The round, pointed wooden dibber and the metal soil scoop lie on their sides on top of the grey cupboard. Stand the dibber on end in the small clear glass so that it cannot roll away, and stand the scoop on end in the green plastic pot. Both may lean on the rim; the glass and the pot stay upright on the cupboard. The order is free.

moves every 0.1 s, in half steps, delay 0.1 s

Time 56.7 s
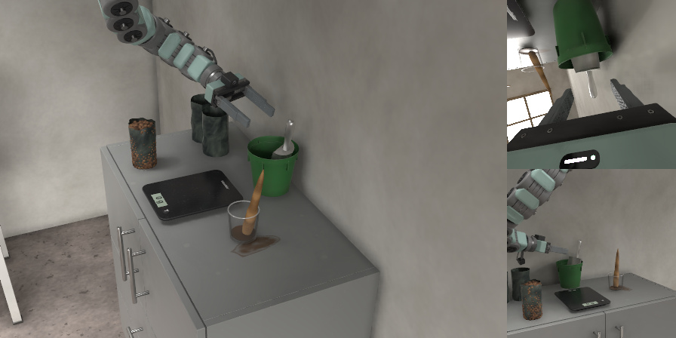C531 R510671596568528432571497570074e427617618

R500500500
hold
hold
hold
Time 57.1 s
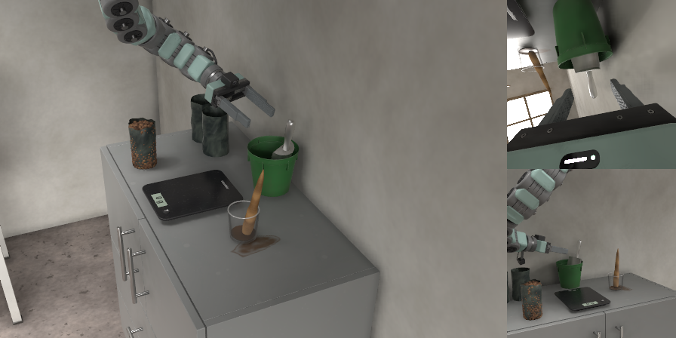C531 R510671596568529432571497570074e427617618

hold
hold
hold
hold
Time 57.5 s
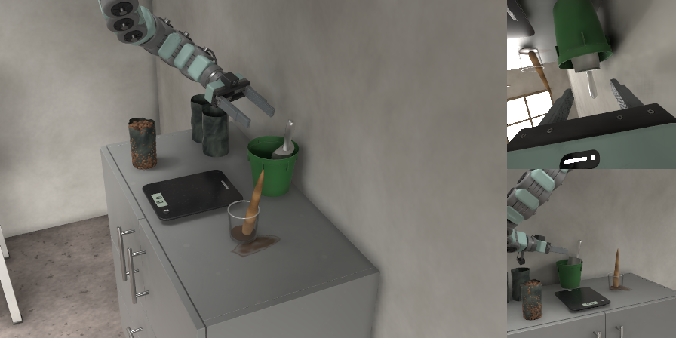C531 R510671596568529432571497570074e427617618

hold
hold
hold
hold
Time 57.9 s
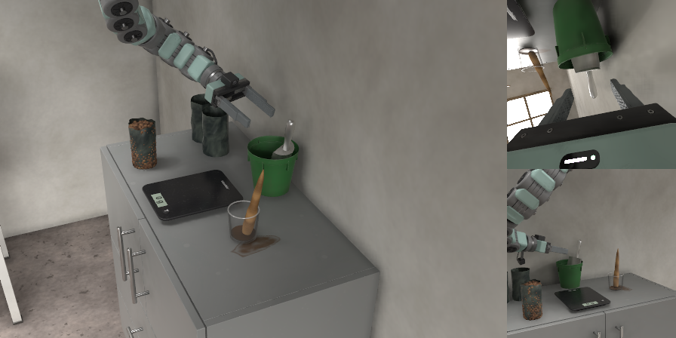C531 R510671596568529432571497570074e427617618

done
